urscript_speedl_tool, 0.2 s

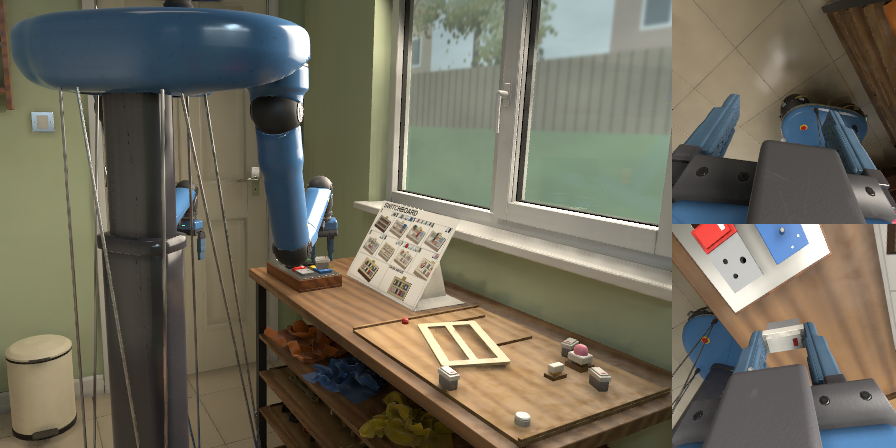R -36 426 1695, 4 99 12, 98 -6 18, 44. L -506 471 1875, 0 100 0, 94 0 -34, 94. Base. Camera 548, 0 18 98, 100 -2 0

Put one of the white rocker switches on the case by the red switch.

speedl(in_tool([0.212, -0.096, 0.016, 0.12, -0.09, -0.53]), a=5) # right
rq_move(163) # right
speedl(in_tool([0.000, 0.000, 0.000, 0.00, 0.00, 0.00]), a=5) # left
rq_move(0) # left
set_base([0.000, 0.000, 0.00])
